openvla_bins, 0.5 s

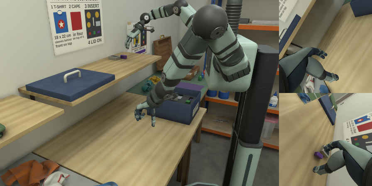R -52 -312 1441, -16 83 54, -72 27 -64, 63, tips 13 2 104, 20 77 105, 5 77 105, -9 33 55. L 27 121 931, 0 92 39, 75 26 -61, 66, tips 13 1 105, 20 -78 105, 5 -79 105, -8 -34 55. Base. Camera 693, 0 -92 -39

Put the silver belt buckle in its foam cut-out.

74 139 121 133 106 125 198 128 128 128 128 128 128 128 128 128 128 128 128 128 128 128 128 128 128 211 128 128 128 128 128 128 128 128 128 128 128 128 128 128 128
